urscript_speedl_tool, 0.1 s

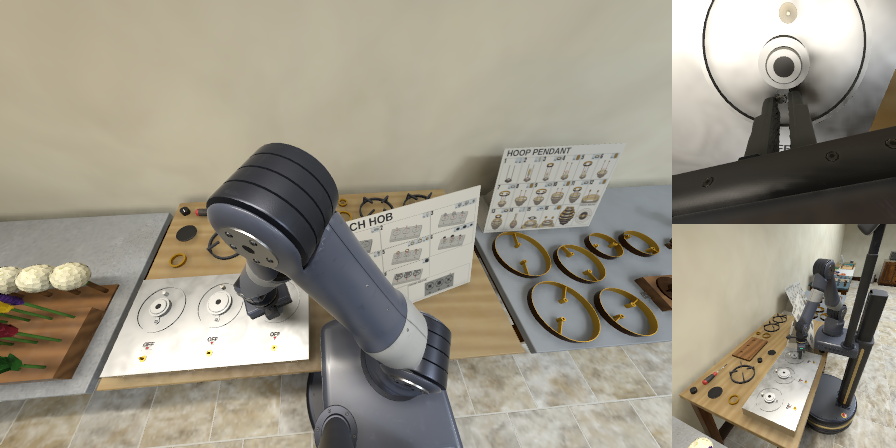R -178 698 190, 0 100 0, 91 0 42, 12. Base. Camera 778, 0 81 59, 100 0 0

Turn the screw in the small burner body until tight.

speedl(in_tool([-0.004, 0.017, -0.001, 0.00, -0.01, -1.47]), a=5)
rq_move(237)
set_base([0.000, 0.000, 0.00])
